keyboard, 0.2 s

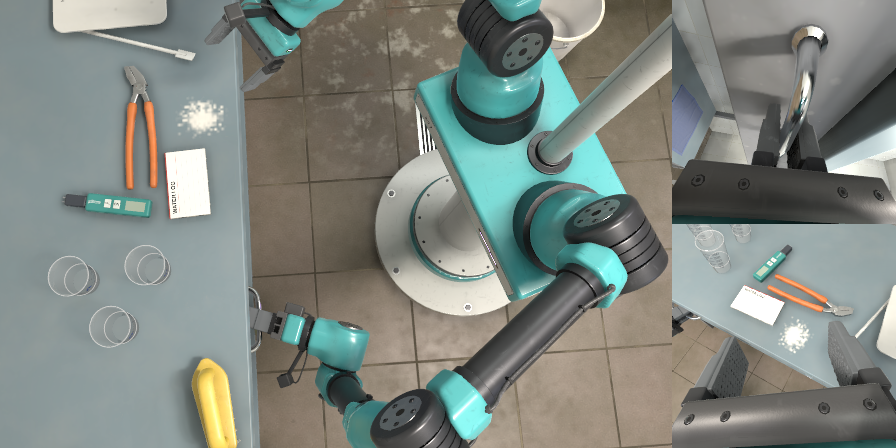R -157 998 453, -71 56 -42, -60 -18 77, 81. L -155 1324 62, -96 6 27, -6 -100 1, 11. Camera 1374, 1 98 19, 100 -1 0

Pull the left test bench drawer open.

R> a40 f15 s5 i1 q8 l1 L> d28 w2 x11
